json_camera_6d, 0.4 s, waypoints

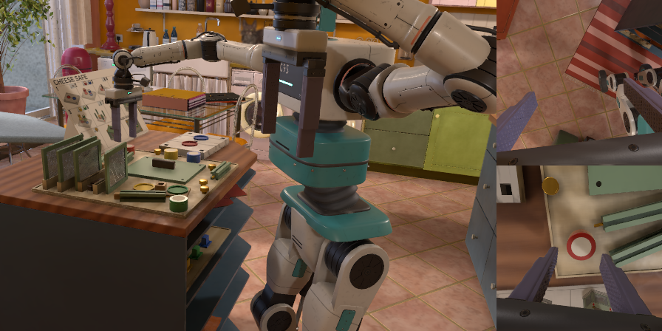R -422 -101 1568, -5 95 32, -48 26 -84, 63. L 59 -46 729, -5 95 32, -35 -32 88, 128. Base. Camera 1356, 5 -95 -32
{"right": {"position": [-0.422, -0.101, 1.568], "rotation": [0.874, 0.199, -0.443, -0.483, 0.256, -0.838], "gripper": 0.063}, "left": {"position": [0.059, -0.046, 0.729], "rotation": [-0.937, 0.063, -0.344, -0.346, -0.316, 0.884], "gripper": 0.128}, "base": [0.000, 0.000, 0.000]}

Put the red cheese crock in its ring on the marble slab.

{"right": {"position": [-0.414, -0.099, 1.561], "rotation": [0.874, 0.197, -0.444, -0.483, 0.255, -0.838], "gripper": 0.063}, "left": {"position": [0.059, -0.046, 0.729], "rotation": [-0.937, 0.063, -0.344, -0.346, -0.316, 0.884], "gripper": 0.128}, "base": [0.000, 0.000, 0.000]}
